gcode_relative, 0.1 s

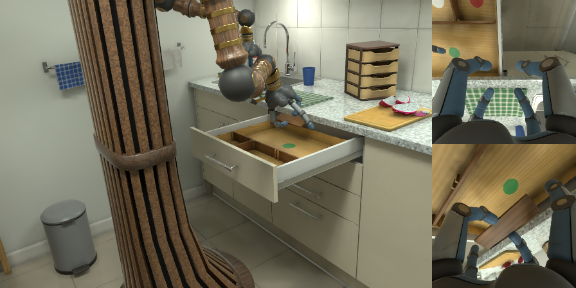R 554 -65 919, 45 -1 -89, 89 0 45, 40, tips 0 -31 163, 116 0 177, 0 29 163, -116 0 176. L 596 275 1049, 0 0 -100, -70 71 0, 80, tips 0 50 179, 50 0 179, 0 -50 179, -50 0 178. Base. Camera -485 -1205 1413, 47 81 -35, 85 -53 -8

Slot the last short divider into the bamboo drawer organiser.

T1 G91 G1 X-0.4 Y1.7 Z4.9 A0.1 B-2.6 C-0.2 S25.3
T2 G91 G1 X2.5 Y-11.7 Z0.9 A0.0 B0.0 C0.0 S80.0
